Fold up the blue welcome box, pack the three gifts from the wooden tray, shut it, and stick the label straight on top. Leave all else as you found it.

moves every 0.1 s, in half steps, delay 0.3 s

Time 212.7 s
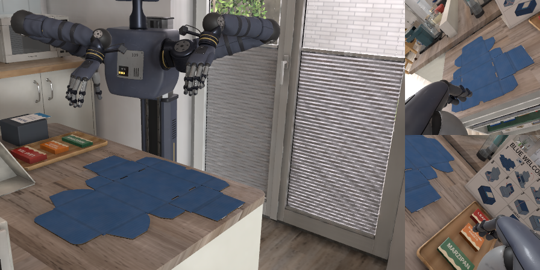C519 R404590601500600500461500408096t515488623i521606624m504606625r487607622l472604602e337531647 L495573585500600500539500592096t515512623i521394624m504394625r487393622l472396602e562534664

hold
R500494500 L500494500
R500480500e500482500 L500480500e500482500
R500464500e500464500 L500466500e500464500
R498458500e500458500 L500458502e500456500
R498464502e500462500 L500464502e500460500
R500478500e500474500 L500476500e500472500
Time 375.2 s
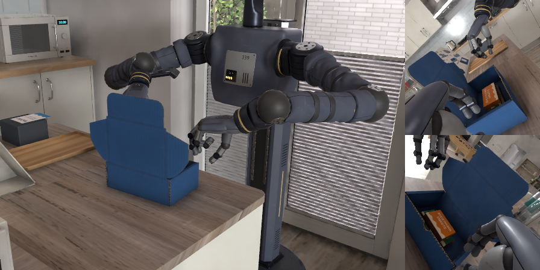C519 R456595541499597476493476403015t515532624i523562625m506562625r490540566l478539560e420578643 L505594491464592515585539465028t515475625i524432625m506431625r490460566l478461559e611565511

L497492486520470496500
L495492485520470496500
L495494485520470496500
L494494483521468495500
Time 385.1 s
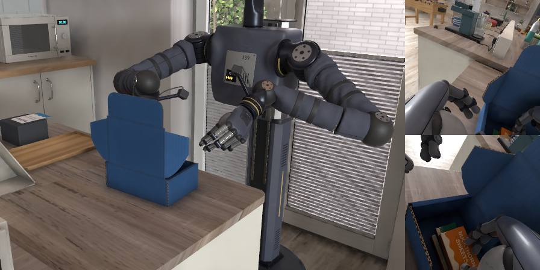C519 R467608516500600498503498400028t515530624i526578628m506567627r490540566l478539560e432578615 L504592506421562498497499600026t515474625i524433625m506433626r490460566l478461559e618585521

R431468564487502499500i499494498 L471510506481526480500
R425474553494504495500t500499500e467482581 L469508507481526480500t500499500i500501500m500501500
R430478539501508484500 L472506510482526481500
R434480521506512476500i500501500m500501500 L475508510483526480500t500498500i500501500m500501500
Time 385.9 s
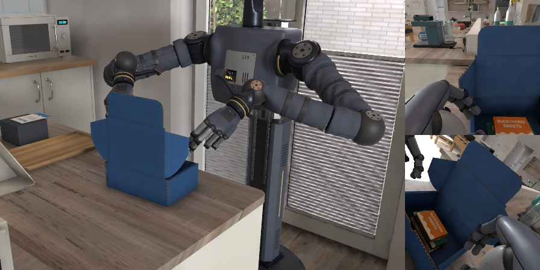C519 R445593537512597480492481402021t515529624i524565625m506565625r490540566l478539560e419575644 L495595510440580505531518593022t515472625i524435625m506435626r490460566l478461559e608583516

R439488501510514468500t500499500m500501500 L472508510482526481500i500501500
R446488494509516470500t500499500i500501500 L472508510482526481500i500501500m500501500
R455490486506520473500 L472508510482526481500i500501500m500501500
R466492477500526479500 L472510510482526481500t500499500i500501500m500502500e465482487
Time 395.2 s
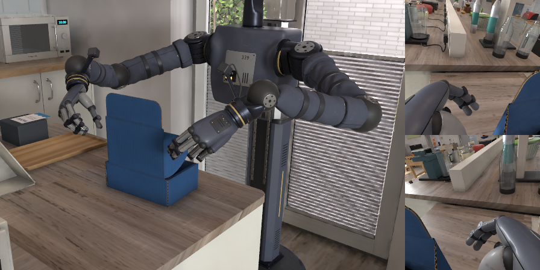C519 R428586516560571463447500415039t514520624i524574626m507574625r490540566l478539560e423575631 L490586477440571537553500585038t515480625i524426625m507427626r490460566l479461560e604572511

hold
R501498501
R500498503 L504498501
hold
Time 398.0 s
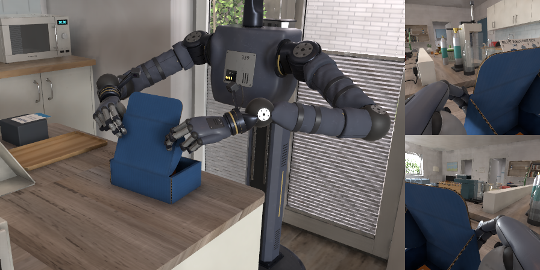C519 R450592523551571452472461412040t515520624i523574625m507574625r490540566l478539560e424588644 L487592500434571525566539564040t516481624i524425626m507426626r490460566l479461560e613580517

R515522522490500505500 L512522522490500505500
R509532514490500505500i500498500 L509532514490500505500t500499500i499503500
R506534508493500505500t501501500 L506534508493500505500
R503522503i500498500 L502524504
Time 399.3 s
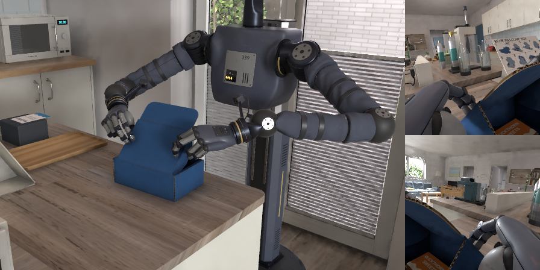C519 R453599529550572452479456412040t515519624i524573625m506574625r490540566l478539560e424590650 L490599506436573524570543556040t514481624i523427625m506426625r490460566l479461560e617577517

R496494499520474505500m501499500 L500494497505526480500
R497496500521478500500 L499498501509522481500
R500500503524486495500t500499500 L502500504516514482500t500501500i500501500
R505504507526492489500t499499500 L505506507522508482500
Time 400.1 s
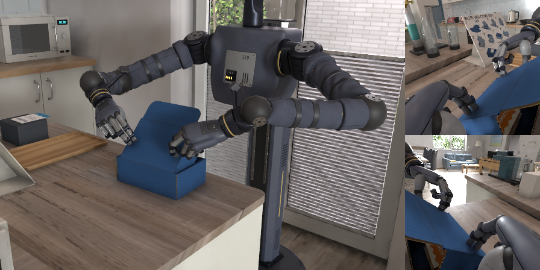C519 R452599531560580494508486401038t515521624i523573625m507574625r490540566l478539560e423581635 L492599506468580551592514536038t515480625i523427625m506426625r490460566l479461560e606571512

R508522510522516488500 L505522513521484486500
R500506500510512495500 L499506501508488494500i500499500m499502500
R494482489496504502500 L492482488496496502500
R489468482489500506500 L486468482489500506500
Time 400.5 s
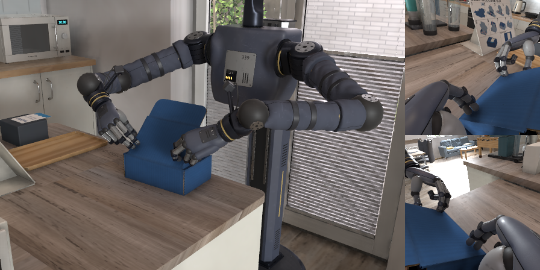C519 R454602533569572504500505400039t515520624i524574626m506575625r490540566l478539560e423580635 L493602509473572564590495543039t515480625i524427625m507425626r490460566l479461560e605571511

R489468482489500509500t500501500 L486470482488500508500m500500499
R492480488 L492480488
Lt502498500m500499500
Rt501502500
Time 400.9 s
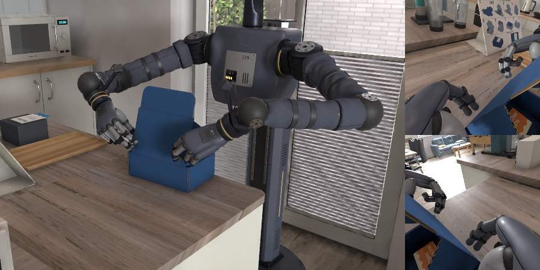C519 R453598531568573500497502400040t515519624i524574626m506574625r490540566l478539560e423578633 L492598507470573561589497546040t514481625i524426625m506427626r490460566l479461560e604570511

hold
R497502503499504499500t502502500 L503500500500496500500
R479504514499516499500t502503500 L521504489501484501500
R460508526498528496500 L540508477503472503500t502498499
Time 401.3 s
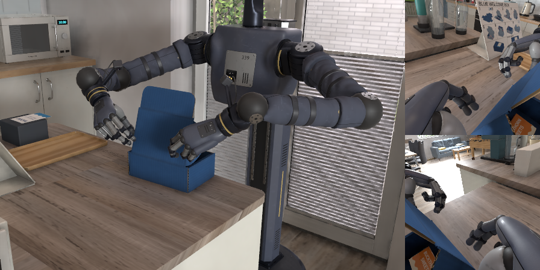C519 R452597530567574499497501400040t514519624i524574626m506574625r490540566l478539560e423577633 L491597505469574559589500546040t514481625i524426625m506426625r490460566l479461560e604570511

R456512533498534496500t500501500 L548512477503466503500t501499500
R463520534498534496500t500499500 L546518482503464503500t500501500
R479534532500534497500 L538532494503464503500t499501500
R493546529500536497500 L531546507501464501500
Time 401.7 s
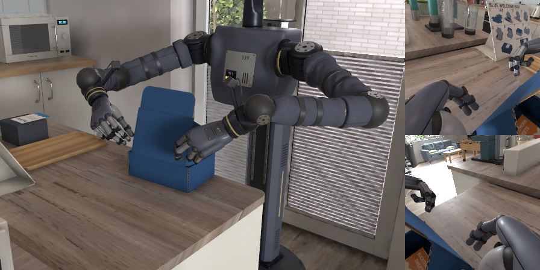C519 R446598533567573488483500402038t516521625i524574626m506574625r490540566l478539560e420579643 L496598502460573555581500559038t516479624i524426625m506426625r490460566l479461560e614568514

R504552528500536497500 L525552517501464501500
R514550529500534497500 L520550526501466501500
R532544524499532499500 L508546542501468501500
R546536518500528500500 L495536550501470501500
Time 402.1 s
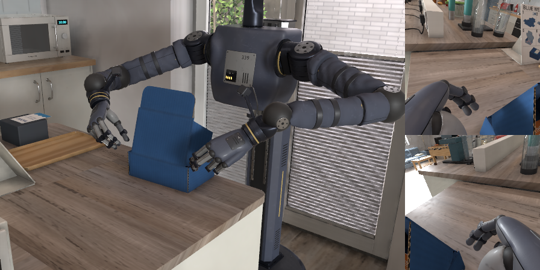C519 R442606539563571470457500410039t515520625i524574626m506574625r490540566l478539560e419581657 L504606501445572543562500578039t515480624i524426625m506426625r490460566l479461560e625567518

R543520504500518500500 L485520538500480500500
R529506492 L480506519
R514502491e501502490 L485502508
hold
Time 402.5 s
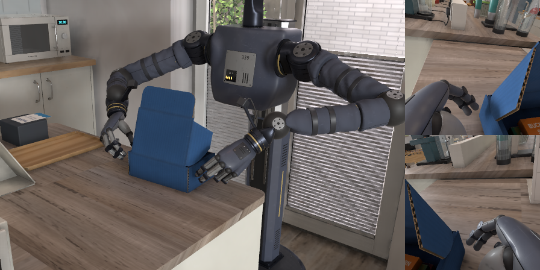C519 R450615543556571457439500421039t515520625i524574626m506574625r490540566l478539560e422587662 L504615510436571531543499590039t515480624i524426625m506426625r490460566l479461560e625574521

hold
Lt502500501
R503502494 L493500502t503500501
R494502483500502500500t503499500 L481500488501504501500
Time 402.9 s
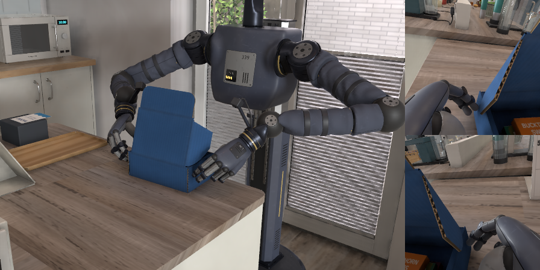C519 R452615542555571456437500422039t514520624i523574625m506574625r490540566l478539560e422587661 L503615511436571529541500591039t513480624i523427625m506426625r490460566l479461560e624575520

R483502471 L467500470
R477502463501502499500 L461500462501506501500t504501500i501499500
R477502463500504497500t504500500i501501500 L460500461499506501500
R479502464499504499500 L461500462499504501500t505501500i502499501
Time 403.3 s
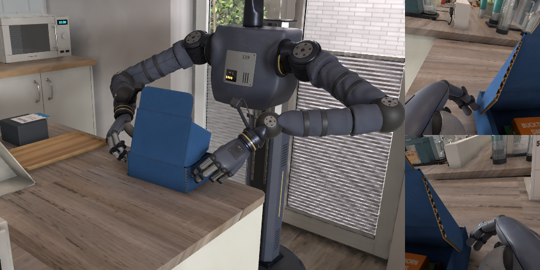C519 R449615539554571455436500423039t513520624i523573625m506574625r490540566l478539560e422587659 L500615507436571530543499591038t513480625i523427625m506426625r490460566l479461560e621575519

R479502464500504500500 L461500462500504500500
R478500461500504500500t504500501 L460500461500506500500
R478500461500504500500 L461500462i501499500
R478500461500504500500t505500501 L460500464501506501500
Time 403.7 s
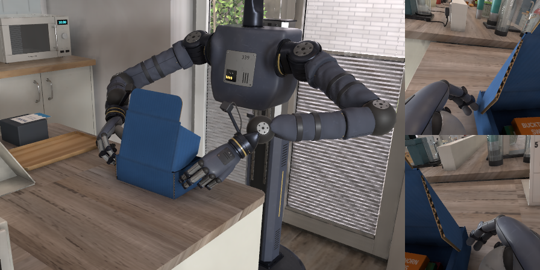C519 R443615532553571453434500425039t514520624i523574625m506574625r490540566l478539560e423587653 L493615498437571532545500589038t514480624i524427626m506426625r490460566l479461560e614576516

R480502466500504500500 L463500466t505501500
R489502476t505500500 L474500481
L487498496499502501500
Ri501502501 Lt505502501i500499500
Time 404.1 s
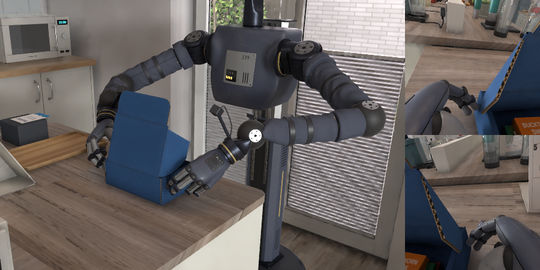C519 R437615525552571452432500427039t514519625i524573625m506574625r490540566l478539560e423587647 L486615490439571535549499587038t514480624i524426625m506426625r490460566l479461560e606576513

hold
R504500498t505500500 L496498502
R492498509499500499500t505500500e493492510 L508496491
R477490519497500500500e490486523 L522486479499504501500
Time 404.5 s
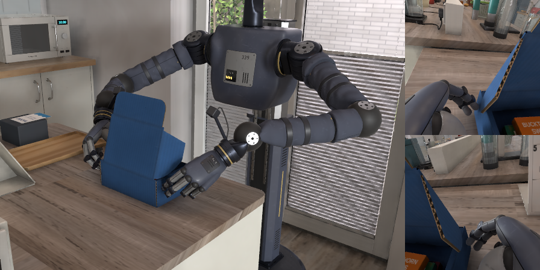C519 R437615524551571452431500427039t515520624i524574626m506574625r490540566l478539560e423587646 L485615489439571534549500587038t515480624i524426625m506426625r490460566l479461560e605576513

R468464520493496505500t502499500i499499499e486476525 L526462472493508505500t502501500
R471440514489492509500t497500500 L519438474488510510500t497499500i499501500
R478426504486490512500t496500500 L508426480485510511500
R484424494485490513500 L499424486485510511500
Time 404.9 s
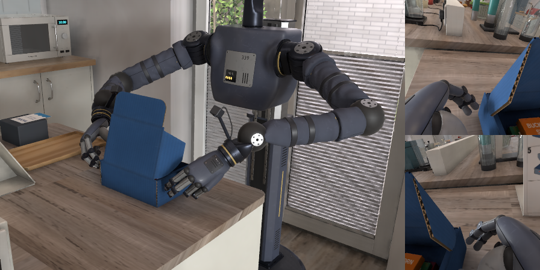C519 R433612527551570450432498427039t519520624i524575626m506574625r490540566l478539560e421584650 L489611485439571535552503585041t519481625i524425625m506426625r490460566l479461560e608573513

R491422489485490513500 L491422489485508511500t498499500
R499426486486492512500 L486426495484508512500
R512442484486492512500 L479444508483510509500
R523464483488490510500 L477468519485512508500
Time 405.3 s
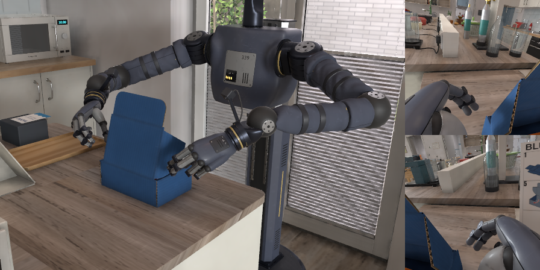C519 R429595527548570447439483423039t515520624i524574625m506574625r490540566l478539560e419579651 L489595482435570532557516581039t516480625i523426625m506426625r490460566l479461560e610569512

R533486487489486512500 L477488531486514506500
R542498490491482513500 L479498538485516505500e491500498
R545500489489482517500 L479498541480518507500
R543494491485482519500 L481494539478518510500t501501499
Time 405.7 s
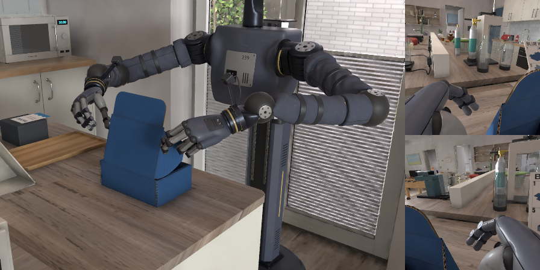C519 R433587523546569444447471420039t515520624i524574625m506574625r490540566l478539560e419577648 L484587485434569529562529572038t515480625i523426625m506426625r490460566l479461560e608569511

R541498497485484519500 L488496537478514510500
R534502504485488519500 L495500536481510509500t502501500
R529510516485494513500 L507512534483506509500t503500500
R525518526486498509500t502500500 L517520532488502510500
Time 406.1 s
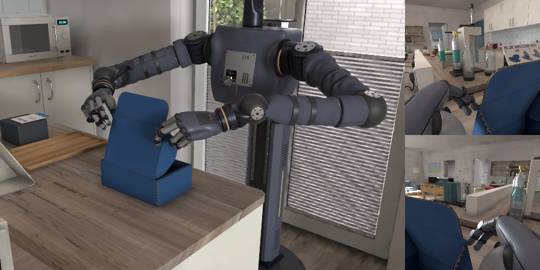C519 R442586521544570444463457418039t514520624i524574625m506574625r490540566l478539560e420579647 L480586493434570526569543558039t513480624i523426625m506426625r490460566l479461560e607569511

R523524529488500508500 L520526529489502509500t503500500
R519526523489500509500 L518526525489500509500t503500500
R512518514t502500500 L511516515
hold
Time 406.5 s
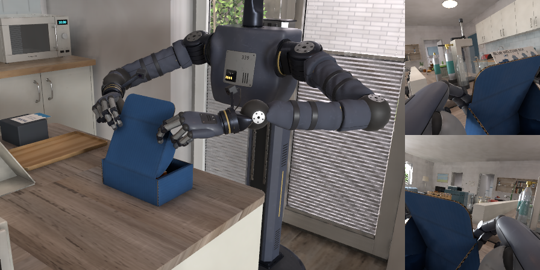C519 R448590526539568438469446422039t514520624i524574625m506574625r490540566l478539560e421584652 L483590500430568520567554551039t515480624i523426625m506426625r490460566l479461560e612573514

R500502500
Li501500500
Rt502499501i500499501 Lt501499501
hold
R501508501497500500500i500498500 L502508504499500501500t500499501
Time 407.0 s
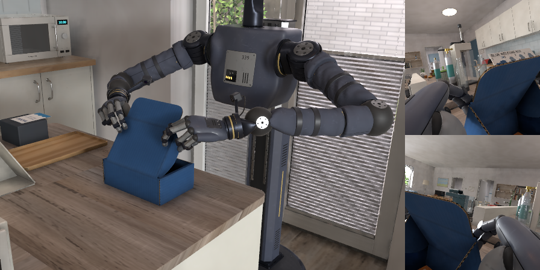C519 R449592528538567436471443423039t515520624i524575625m506574625r490540566l478539560e422587655 L484592501428567518565557550040t516481624i523426625m506426625r490460566l479461560e614576516

R505520510494498503500 L505520513494500503500i499500500
R508532512495498506500t501500500 L508532515493498505500
R506536511496500504500 L508536512496498504500
R506530505496500502500i500498500 L503532508497500503500t500500499i500501500
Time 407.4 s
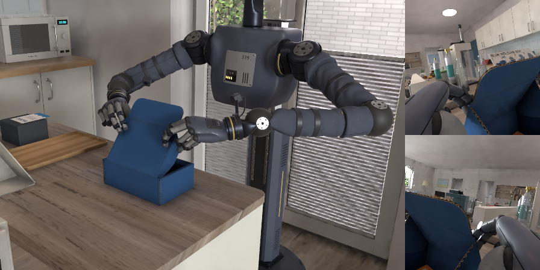C519 R449594528538566435472441424040t516519625i524574626m506574625r490540566l478539560e423588656 L485594502427566517565558549039t516480625i524426625m506426625r490460566l479461560e614578517

R501516501t500501499m501500500
hold
Rt500502499
R500502500m500499500 L500502500t501499500m500501500
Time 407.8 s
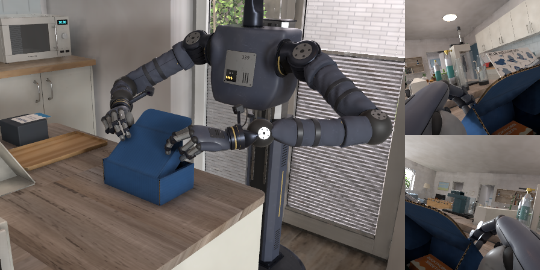C519 R450599530537565433473438426041t516518625i524574626m506574625r490540566l478539560e425592658 L486599504426565515563561547040t515481624i524426626m506425625r490460566l479461560e616584520

Rt501503500 Li500501500
R501502499507494501500t501503500i499499499 L497502503501506493500m500502500
R503500500516488501500 L499502504502512486500
R499500501518486501500e461408483 L500500500505512483500t502498500i500502499m500502499e488410465
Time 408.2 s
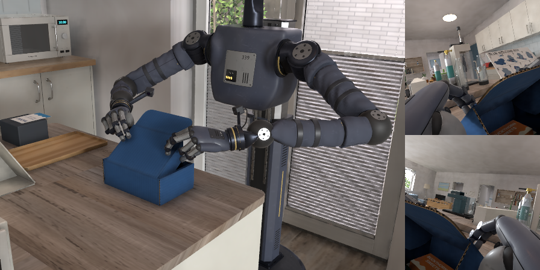C519 R450599530536565433473438426041t515519624i524574626m507575625r490540566l478539560e425592658 L486599504426565515563561547040t515481624i524426626m506425626r490460566l479461560e616584520

R500502503517488502500 L504502496505510483500m500502499e486422474
R500500503516490501500m499498500e475418483 L504500498504510484500e488438481
R497502503516490501500i500499500 L504500498504510484500i500501500e488466489
R496500502516490501500m499497499e491450483 L503500500504512484500t502498500i500500501
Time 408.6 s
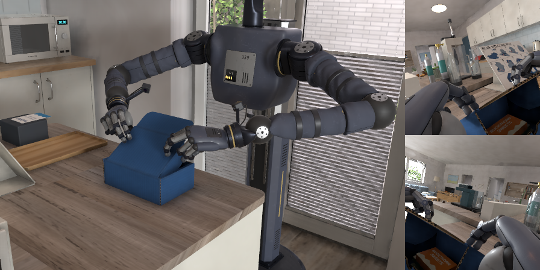C519 R451600531541572444481447417039t515520624i523574625m507575626r490540566l478539560e418576655 L486600505435572523573553543040t515481624i524427625m507426625r490460566l479461560e613567513

R499502501520486499500 L503502500506514481500
R501502501525482499500 L501504501509516478500t502498500m500503500
R501504501528484493500i500501500m500496499 L501504501514516475500
R501506501529488486500t500500501 L501506501522514476500i500499500
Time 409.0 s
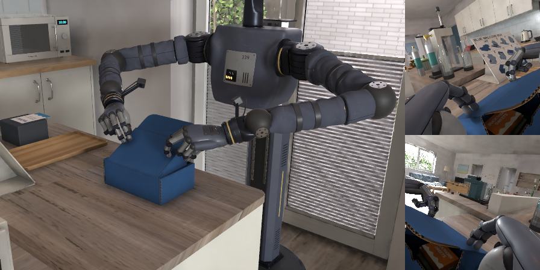C519 R450600532545579457489458410039t515520624i523573625m506575625r490540566l478539560e415565651 L487600504446579530583542538039t515480624i524427626m507425625r490460566l479461560e611563511

R500506503530490482500 L500506500524510476500t499500500m499503500
R501506501530490482500t499499500 L500508500524510476500t499501500
R501506501527496482500m500498500 L501508501526504478500
R501508501526504480500 L501510501527496479500t499501500
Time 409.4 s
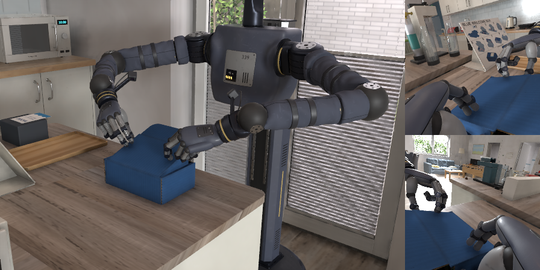C519 R451601533555581480496479402038t516521625i523574625m506573625r490540566l478539560e416565645 L488601505464581546592522533038t516479624i524426626m506427625r490460566l479461560e605564510

R501510501527510479500 L500512503527490479500
R503510500527512482500m501500501 L502512504527488479500
R501506499519508488500m501501501 L500508503519492485500m500501500
R500502500m500502500
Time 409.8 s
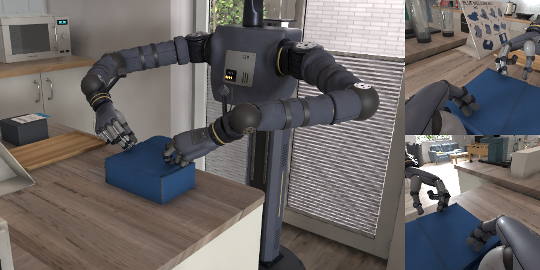C519 R451603534567574495493500400038t515520624i523574625m506572625r490540566l478539560e417565640 L489603506476574562593500536038t515480624i524426626m506427625r490460566l479461560e599563508

hold
R500500500500500500500m499502500 Lm500499500
R500502500m500502500
Rm500502501
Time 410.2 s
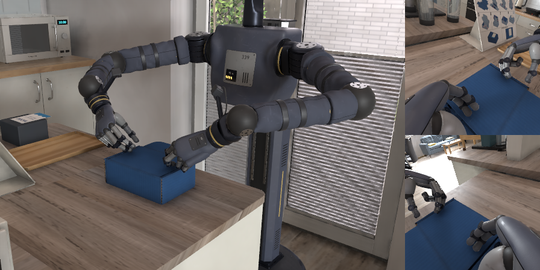C519 R452603534571570499490509401038t515520624i523574625m507573625r490540566l478539560e418565638 L489603507478570568591491539038t515480624i524426626m506428625r490460566l479461560e597563508

Lm500499500
R499494499499500501500 L499494499499498501500
R494472492492498506500 L497472494493498505500m500498501e507482498
R488450484488498508500m499502500 L490450488488498508500e507476498
R483446477490498508500m500501500 L483446480489498509500e493478496
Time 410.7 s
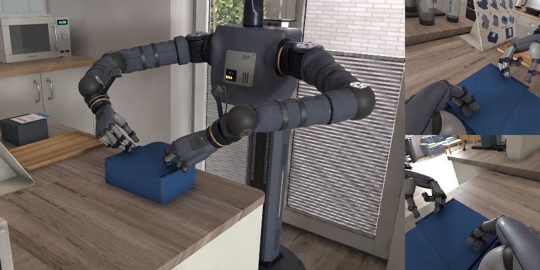C519 R452603534571571499489509401039t515520624i523574625m506574625r490540566l478539560e418565638 L489603507478571567591491540038t515480624i524426626m506427625r490460566l479461560e598563508

R482454475492500506500m500499500 L481456477492500506500
R488476484 L488476484
L497492494499500501500
L500500500m500501500
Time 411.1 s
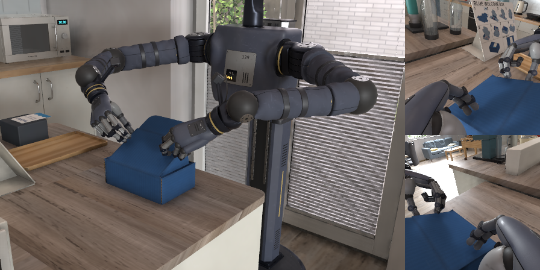C519 R448593529567574494490501400039t515520624i523574625m506575626r490540566l478539560e418561636 L486593503473574561591499541039t515480624i524426626m506426626r490460566l479461560e597558507

hold
R496496504500504500500 L498496493499496499500
R481484515501518501500 L496486472490486493500
R470472524502530504500e484460550 L491478454481478488500m500499500
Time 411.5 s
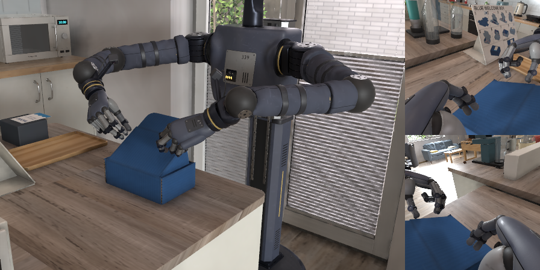C519 R448592528567574493490500400039t515520624i523574625m506574626r490540566l478539560e418561636 L485592502473574561591500541039t515480624i524426626m506426626r490460566l479461560e596558507

R472464528500536506500e484448556 L487476452477476487500
R483464525499534507500i500499501m500499500 L484484458477480490500t500501500
R501464514501528514500 L484494467477498495500
R520462502501520523500i500501500 L486500477477514501500
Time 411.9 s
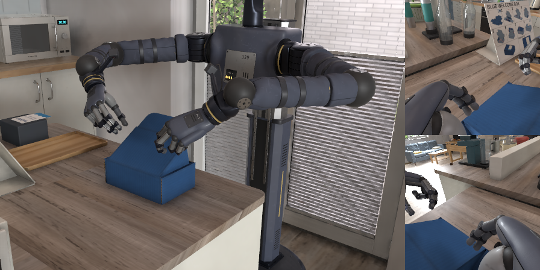C519 R443587532562576481471500404039t515520624i523574625m506574626r490540566l478539560e415553645 L483589493471583548585499553039t515480624i524426626m506426626r490460566l479461560e595552506

R541464491500514530500t500506499i500498499m500496499r500500499l500500499 L487508485479524505500e483502498
R556464486497512533500t500501500m500499500r500499500l501500500e504464484 L488508489479528508500e483508498
R562462486497512536500t501508499i500494500m500496499r500500499l501500499e514450461 L488508492479530508500
R560466487497512536500t500501500i500497500m500498500r500500501l500500501e519442455 L486512495479530505500
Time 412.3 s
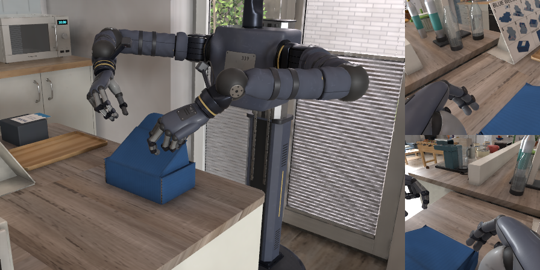C519 R445580533546584472457494410037t515521624i523573625m506572625r490540566l478539560e415541647 L480589487474590536588507547040t515481624i524426626m506426626r490460566l479461560e590551506

R562470492496512534500t500506499m500496499r500500499l500500499 L484512494479528505500
R561478499493510531500t500498500m500500501r499500500l500500501 L484512494480528507500
R555484505484506529500t500498501r499500500 L486514495480528507500
R552492512479504526500r500500501 L484514496479530505500
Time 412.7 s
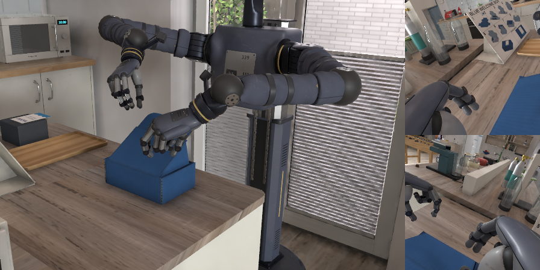C519 R458573530520592466452479415028t515526624i523569625m506569625r490540566l479539559e419531638 L477591485477593527595517525040t515481624i524426626m506426626r490460566l479461560e585554506

R552498517474502525500 L484512496478530507500
R555502520473502524500e511506464 L483512498478528507500
R555504520473502524500e515506457 L484514499479528505500
R552504520474502525500e519512450 L485514502480530507500t500501500i500499500m500499500
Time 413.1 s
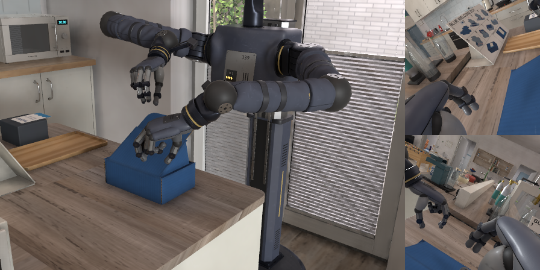C519 R469570532500588452456457421030t515524625i523569625m506569626r490540566l479539560e422530631 L474594484477596517597523500040t515481624i524426626m506426626r490460566l479461560e580559506

R546510521474502525500e523516445 L478520507482530508500
R541516521473502524500e524522444 L471526511483530506500t500503500i500497500m500497500
R534524523471500523500e529530445 L463532523485532505500
R528530523470500521500e526536448 L458536534486534506500t500504500i500496500m500496500
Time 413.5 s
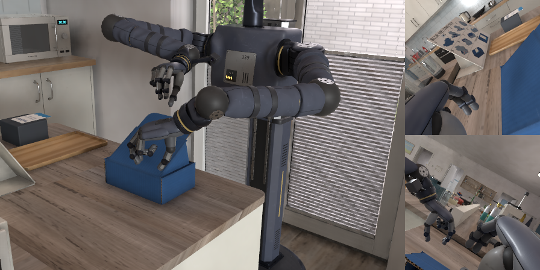C519 R479571536484575436465435433030t515524625i523569625m506569626r490540567l479539560e426532621 L470598484475596508593526475041t515481624i524425626m506425626r490460566l479461560e573562507

R524532522470500521500e526544451 L455536540486534506500
R519528518474500520500e522550461 L461532534489528506500
R512518511485500511500e510536480 L477518519493516505500
L495504506
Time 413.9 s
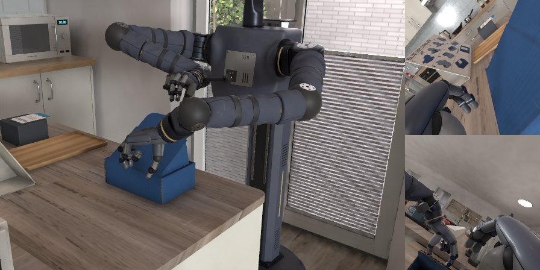C519 R485576541473555421477417450030t515524625i523569625m506569626r490540567l479539560e432540609 L461605490472596504583526450049t515485624i524421626m506421626r490460566l479461560e562566510

hold
hold
R495512487490500508500e503528497 L496516507
R489528476482500514500e503550494 L491530513
